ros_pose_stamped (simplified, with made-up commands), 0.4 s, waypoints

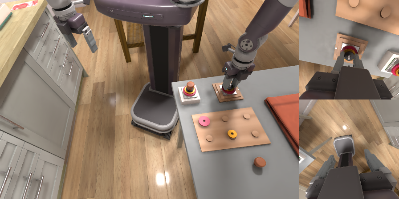R 319 -141 232, 0 0 -100, 0 -100 0, 94. L 161 437 47, 0 0 -100, 56 -83 0, 30. Base. Camera 679 350 605, -48 -30 -82, -41 91 -10
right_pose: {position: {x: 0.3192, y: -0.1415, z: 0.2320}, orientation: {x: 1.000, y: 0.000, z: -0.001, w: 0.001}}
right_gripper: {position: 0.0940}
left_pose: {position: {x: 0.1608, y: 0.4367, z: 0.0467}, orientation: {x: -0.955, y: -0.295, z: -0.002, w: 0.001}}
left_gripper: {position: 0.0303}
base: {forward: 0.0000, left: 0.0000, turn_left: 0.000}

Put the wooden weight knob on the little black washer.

right_pose: {position: {x: 0.3192, y: -0.1414, z: 0.2320}, orientation: {x: 1.000, y: 0.000, z: -0.001, w: 0.000}}
left_pose: {position: {x: 0.1614, y: 0.4368, z: 0.0496}, orientation: {x: -0.955, y: -0.295, z: -0.002, w: 0.001}}
left_gripper: {position: 0.0523}
